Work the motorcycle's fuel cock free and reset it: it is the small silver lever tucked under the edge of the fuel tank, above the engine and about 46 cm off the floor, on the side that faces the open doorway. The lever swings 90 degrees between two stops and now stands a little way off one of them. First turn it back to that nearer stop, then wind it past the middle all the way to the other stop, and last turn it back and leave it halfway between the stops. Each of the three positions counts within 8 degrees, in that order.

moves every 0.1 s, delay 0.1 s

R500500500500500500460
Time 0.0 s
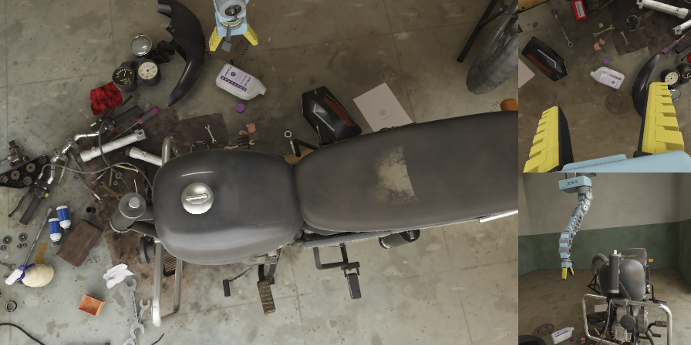C576 R483783418500600500401500484092e529686431

R497501493499499503460
R492501482497497508460
R490501472495495512460
R488499467494495515473
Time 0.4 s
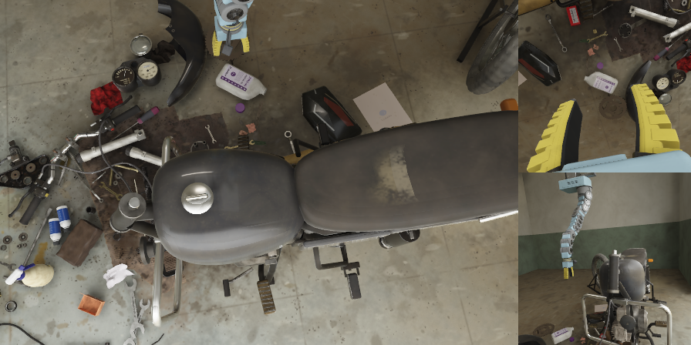C576 R480783410490599495403489480044e534690428

R487495465494495517500
R490494466494496518500
R493491470494497518500
R495489472494498519500
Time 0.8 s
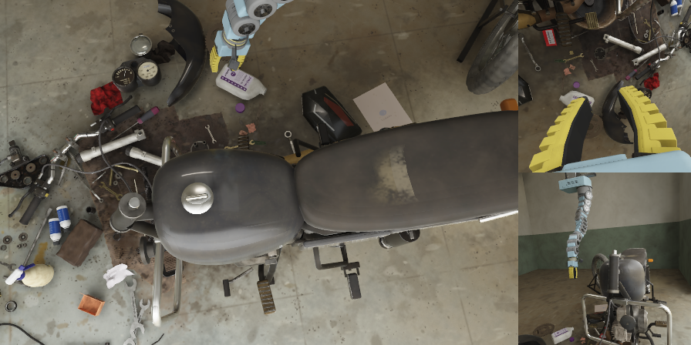C576 R475780396466593485410463476038e548697419

R499488475494499519500
R502486479495501519500
R507485482497502519500
R511484484498503520500
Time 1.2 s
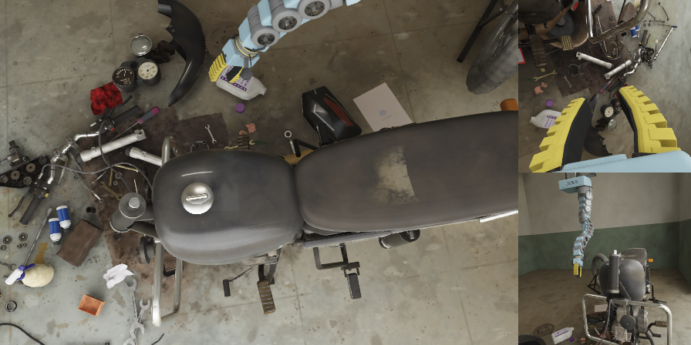C576 R476774386443579479423439480038e566703410

R516484487499504520500e549507476
R520483490499506519500
R522484489500506517500
R523486491501505515500
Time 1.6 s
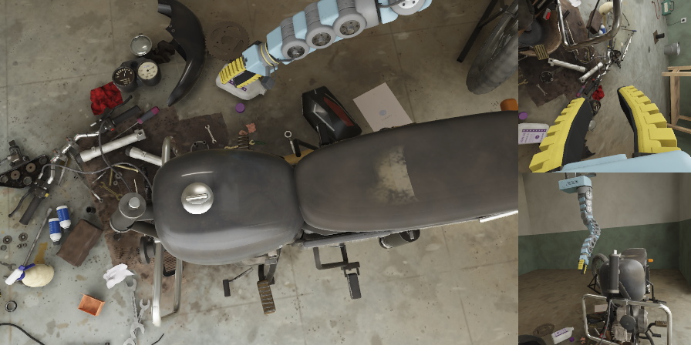C576 R486767380421559484443419486038e586704400

R521485492501505513500
R521485491501506512500
R521483489501506511500
R522482488500506510500
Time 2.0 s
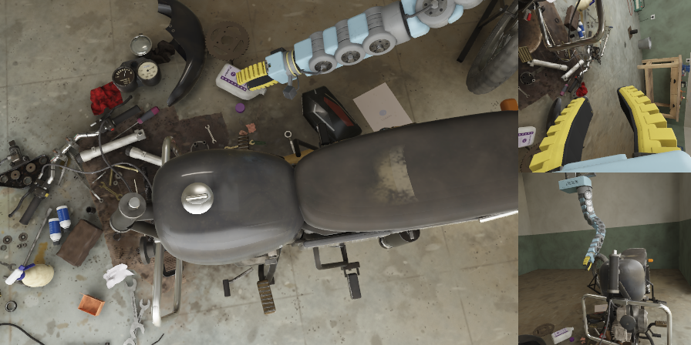C576 R494761376412547491454412488038e599699389

R524482489501507510500
R526478487501509511500
R529475484501510511500
R531472483500511510500
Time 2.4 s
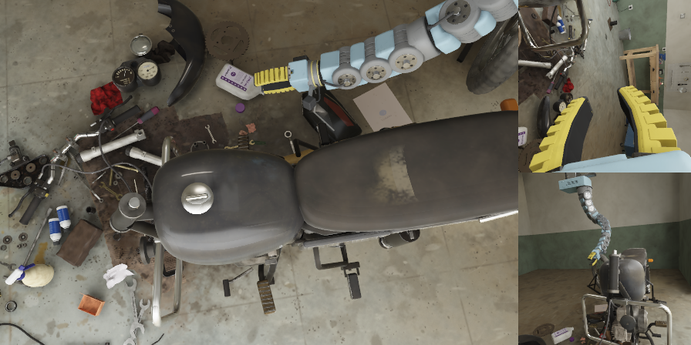C576 R506751371406534502466406492038e609692377

R532468483500512510500
R533465484500513510500
R534464485500515509500
R534462486499516508500
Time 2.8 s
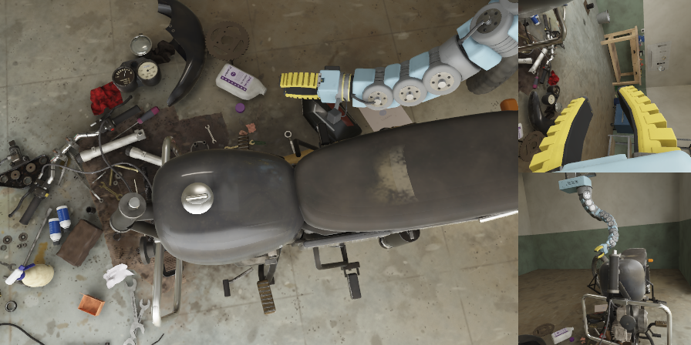C576 R521736363405522520477403498038e619680363

R534461487498517507500
R535461490498518505500e510466467
R535460491498519503500
R531465492498517502500
